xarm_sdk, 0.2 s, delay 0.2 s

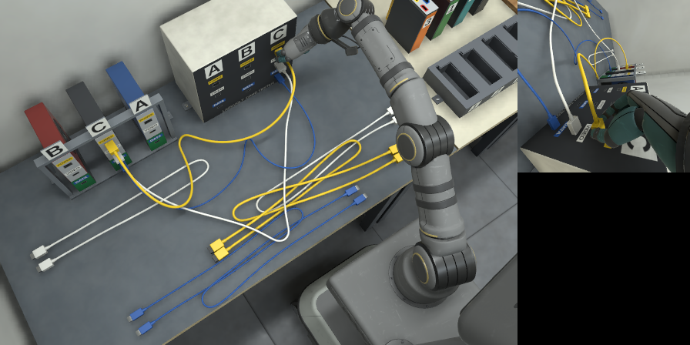R 653 1 150, 53 6 -85, -5 100 4, 7, tips 13 27 104, 12 55 106, 5 37 53. Base. Camera 87 436 1127, 32 -21 -92, -54 -84 0
arm.set_servo_cartesian([652.6, 1.4, 150.4, 177.5, 31.9, -178.4])
arm.set_gripper_position(69)
arm.move_thumb(12.6, 27.3, 104.3)
arm.move_index(12.4, 55.5, 105.6)
arm.move_middle(5.4, 37.5, 53.2)
base.move(0.0, 0.0, 0.0)

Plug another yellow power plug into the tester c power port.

arm.set_servo_cartesian([652.1, 1.3, 150.8, 177.5, 31.9, -178.4])
arm.set_gripper_position(159)
arm.move_thumb(12.4, 19.6, 103.5)
arm.move_index(12.4, 62.5, 104.8)
arm.move_middle(5.4, 37.1, 53.4)
